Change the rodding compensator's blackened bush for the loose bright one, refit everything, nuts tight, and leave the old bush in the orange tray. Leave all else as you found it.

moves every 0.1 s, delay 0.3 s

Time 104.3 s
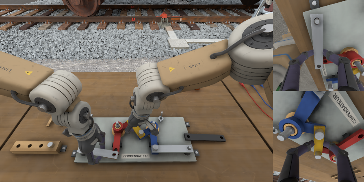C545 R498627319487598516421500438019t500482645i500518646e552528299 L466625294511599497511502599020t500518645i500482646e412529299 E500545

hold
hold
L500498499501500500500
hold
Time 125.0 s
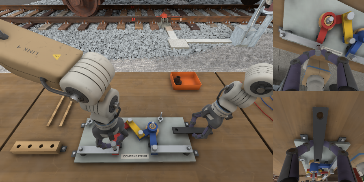C545 R560631318467595498505500400021t500481645i500519646e616536284 L479615296500600500593500538013t500514645i500485646e431520299 E500545

R467468500
R460462500499500498500
R454459500499501497500
R451462500500501497500
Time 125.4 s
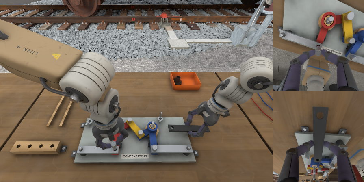C545 R552623318469595499504500400021t500481645i500519646e611531288 L478615296500600500593500538013t500514645i500485646e431520299 E500545

R450474500500501497500e454483516
R449485500499501497500e450488515
R447493500499501497500e446495514
R447496500500501498500e446500511
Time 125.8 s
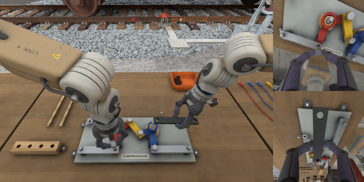C545 R533608318473596498503499400021t500481645i500519646e595522295 L479615296500600500593500538013t500514645i500485646e431520299 E500545

R450497500500500498500e448500506
R455499500500500498500
R466503500
R477507499500501499500
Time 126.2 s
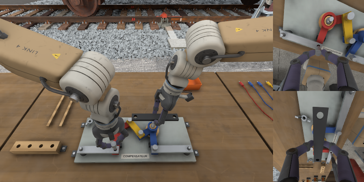C545 R512606319477597497502498400021t500481645i500519646e572520299 L479614296500600500593500538013t500514645i500485646e432520299 E500545

R489509499
R495509499
R499508499
R500507499
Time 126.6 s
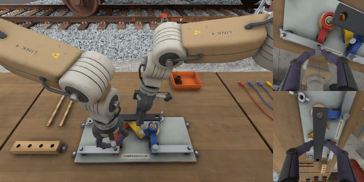C545 R499608319480598497501497400021t500481645i500519646e560522299 L479614296500600500593500538013t500514645i500485646e432519299 E500545

R500503499
hold
R501498499
hold
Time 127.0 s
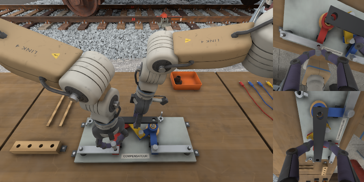C545 R498613319479598497501497400021t500481645i500519646e559525300 L479614296500600500593500538013t500514645i500485646e432519299 E500545

hold
hold
R501498498
hold
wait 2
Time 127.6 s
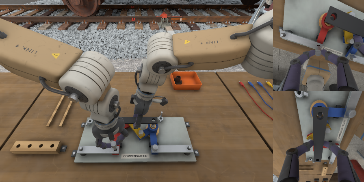C545 R498613319479598497501497400021t500481645i500519646e559525300 L479614296500600500593500538013t500514645i500485646e432519299 E500545

R501500498 L500500499
R501502499 L501502499
R501503500 L501503499
R501502501 L500503499
R500500498 L500504498
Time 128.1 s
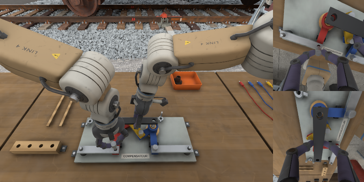C545 R498614319479598497501497400021t500481645i500519646e560526300 L479615296500600500593500538013t500514645i500485646e432520299 E500545

R499499496 L500503498
R501499496 L500501499
R504499498
R503499499
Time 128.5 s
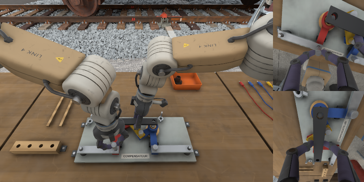C545 R498615319479598497501497400021t500481645i500519646e559526300 L479617296500600500593500538013t500514645i500485646e432521299 E500545

R500499500
hold
R500499499
hold
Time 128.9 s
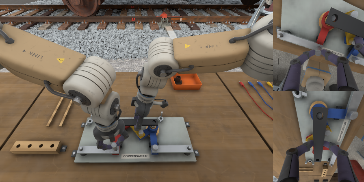C545 R498616319479598497501497400021t500481645i500519646e560527300 L479617296500600500593500538013t500514645i500485646e432522300 E500545

hold
hold
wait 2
L502499499
hold
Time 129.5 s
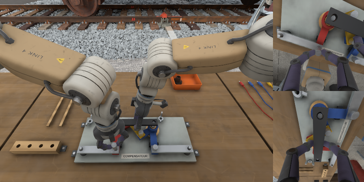C545 R498616319479598497501497400021t500481645i500519646e560527300 L479617296500600500593500538013t500514645i500485646e432522300 E500545

hold
hold
R500502498 L500500499
R500506498 L500502499
R500509499 L501504499
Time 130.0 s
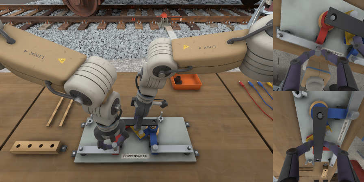C545 R498616319479598497501497400021t500481645i500519646e560527300 L479617296500600500593500538013t500514645i500485646e433522300 E500545

R501509499 L501506499
R501506499 L500508499
R501503499 L500509499
R500501499 L501507499
